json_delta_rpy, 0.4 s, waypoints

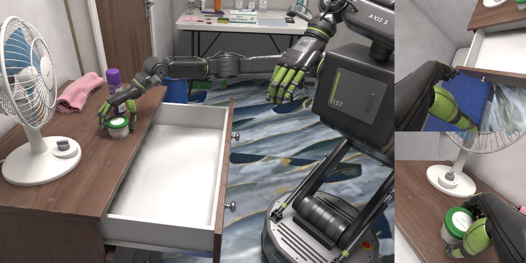R 749 -410 911, 32 18 -93, 91 -32 25, 70, tips 15 4 125, 21 90 125, 4 89 125, -12 89 122, -28 90 109. L 426 -34 1093, 0 0 -100, -100 0 0, 96, tips 15 12 123, 21 -106 124, 4 -106 125, -13 -107 122, -28 -104 102. Camera 1019 382 1445, -49 -66 -57, -80 60 0

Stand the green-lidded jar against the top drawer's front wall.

{"right": {"position": {"x": -0.1, "y": 0.1, "z": 0.1}, "grip": 0.68, "thumb": {"thumb_x": 0.0, "thumb_y": 1.2, "thumb_z": -0.1}, "index": {"index_x": 0.0, "index_y": 1.6, "index_z": 0.0}, "middle": {"middle_x": 0.0, "middle_y": -8.3, "middle_z": 0.0}, "ring": {"ring_x": 0.0, "ring_y": -8.4, "ring_z": 0.0}, "little": {"little_x": 0.0, "little_y": -10.4, "little_z": 0.5}}, "left": {"position": {"x": 0.1, "y": 0.0, "z": 0.1}, "rotation": {"roll": -0.1, "pitch": -0.1, "yaw": 0.0}}}
